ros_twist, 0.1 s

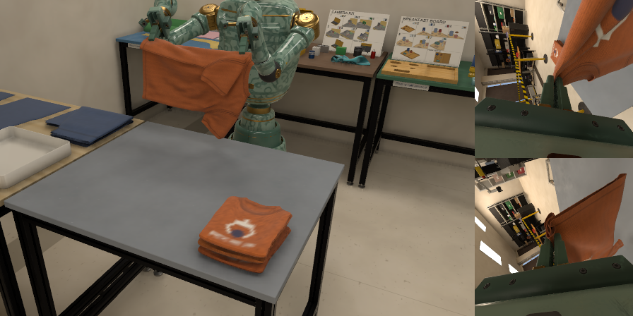R 684 -156 365, 85 27 -45, -47 0 -88, 4. L 686 200 363, 85 27 -46, -48 0 -88, 4. Base. Camera 1962 763 686, -81 -36 -45, -42 91 3

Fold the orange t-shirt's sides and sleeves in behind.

right_twist: {linear: {x: 0.000, y: 0.000, z: 0.000}, angular: {x: 0.00, y: 0.00, z: 0.00}}
right_gripper: {position: 0.003}
left_twist: {linear: {x: 0.000, y: 0.000, z: 0.000}, angular: {x: 0.00, y: 0.00, z: 0.00}}
left_gripper: {position: 0.000}
cmd_vel: {linear: {x: 0.087, y: 0.016}, angular: {z: 0.00}}
